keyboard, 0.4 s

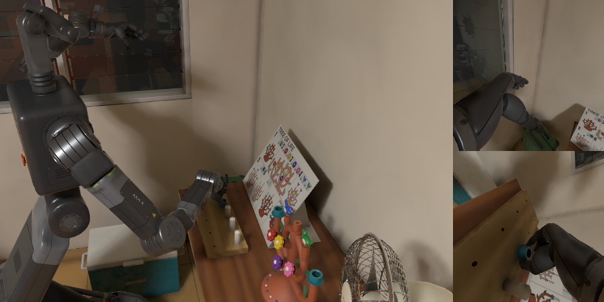R -7 925 1251, 47 87 14, -29 0 96, 18, tips 15 23 125, 15 68 126, 7 43 74, -10 40 66, -21 39 60. L -330 396 1537, 75 66 0, -28 31 -91, 96, tips 15 12 123, 21 -106 124, 4 -106 125, -13 -107 122, -28 -104 102. Base. Camera 971, 0 49 87, 100 -1 0

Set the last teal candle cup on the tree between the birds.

R> x17 thumb 0 6 -2 index 1 -7 -2 middle 0 0 -1 ring 0 0 -1 little 0 0 -2
